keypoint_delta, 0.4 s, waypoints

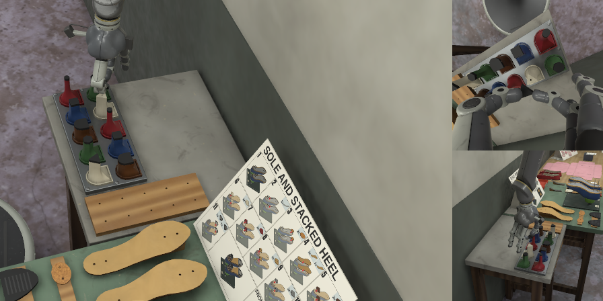R -154 1309 1374, -2 99 -11, 16 12 98, 17, tips 0 -22 158, 30 94 176, 0 19 160, -30 97 176. Base. Camera 1437, 9 74 67, 99 -12 0

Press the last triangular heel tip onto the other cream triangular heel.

R499507510505502513499498484t500505497i500501500m500494497r500500500 B500500500
